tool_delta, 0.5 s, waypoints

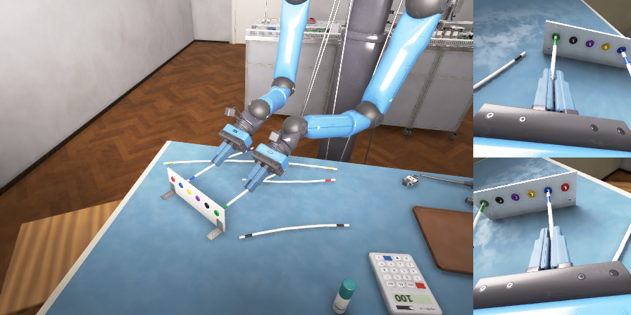R -64 533 699, -62 45 -64, -72 -1 70, 6. L 36 533 583, -62 46 -63, -72 0 70, 6. Camera 1347, 0 60 80, 100 0 0

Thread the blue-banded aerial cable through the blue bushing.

R500500500500500500494 L522500553501507500494
